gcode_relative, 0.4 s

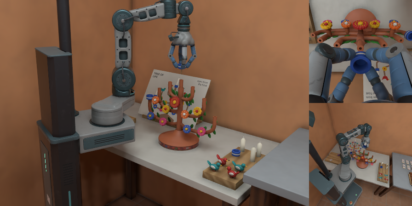R 448 -16 406, 0 0 -100, 45 89 0, 31, tips 0 -25 157, 26 0 157, 0 25 157, -24 0 158. Base. Camera -502 -1307 712, 50 81 -30, 85 -52 2

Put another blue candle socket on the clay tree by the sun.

G91 G1 X0.1 Y0.1 Z-15.6 A0.0 B0.0 C0.0 S16.3
